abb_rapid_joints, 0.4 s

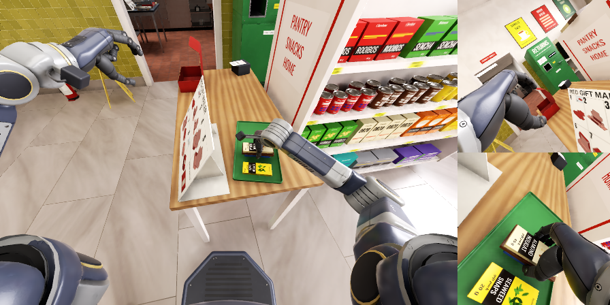R joints 37 60 -77 99 31 -83 53, 546 -125 841, 1 0 -100, 100 -2 1, 50, tips 16 16 124, 21 81 125, 4 81 125, -13 82 122, -28 81 109. L joints 73 84 -52 108 76 -48 16, 548 255 1183, 67 -24 -71, -66 24 -71, 62, tips 15 -8 124, 24 -85 125, 6 -85 125, -10 -41 66, -21 -39 60. Torso joints 491. Base. Head 0 50. Camera 111 1 1347, 64 0 -77, 0 -100 0
T_ROB_R: MoveAbsJ [36.9,60.4,-76.8,98.7,31.2,-83.4,53.2], vmax, fine, tool0;
T_ROB_R: g_MoveTo 50.4;
T_ROB_R: Set_thumb [15.5,15.9,124.4];
T_ROB_R: Set_index [21.0,81.5,125.3];
T_ROB_R: Set_middle [3.8,81.2,125.3];
T_ROB_R: Set_ring [-12.8,81.6,121.7];
T_ROB_R: Set_little [-27.7,80.5,109.1];
T_ROB_L: MoveAbsJ [72.8,84.2,-52.3,107.6,75.8,-47.5,16.2], vmax, fine, tool0;
T_ROB_L: g_MoveTo 61.9;
T_ROB_L: Set_thumb [15.0,-8.2,124.5];
T_ROB_L: Set_index [23.5,-85.1,125.3];
T_ROB_L: Set_middle [6.1,-85.3,125.4];
T_ROB_L: Set_ring [-9.7,-40.7,66.3];
T_ROB_L: Set_little [-21.3,-39.3,59.7];
Set_torso [490.6];
Set_base [0.0,0.0,0.0];
Set_head [-0.1,49.9];

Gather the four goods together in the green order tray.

T_ROB_R: MoveAbsJ [41.1,56.7,-81.2,111.6,27.5,-91.3,59.7], vmax, fine, tool0;
T_ROB_R: g_MoveTo 35.8;
T_ROB_R: Set_thumb [15.5,37.7,120.4];
T_ROB_R: Set_index [21.0,68.5,124.3];
T_ROB_R: Set_middle [3.9,73.4,124.2];
T_ROB_R: Set_ring [-12.6,79.6,121.5];
T_ROB_R: Set_little [-28.7,79.5,109.1];
T_ROB_L: g_MoveTo 62.1;
T_ROB_L: Set_thumb [14.6,-8.2,124.3];
T_ROB_L: Set_index [23.5,-85.2,125.3];
T_ROB_L: Set_middle [6.0,-85.4,125.5];
T_ROB_L: Set_ring [-9.8,-40.7,66.4];
T_ROB_L: Set_little [-21.1,-39.3,59.8];
Set_head [-0.2,49.9];
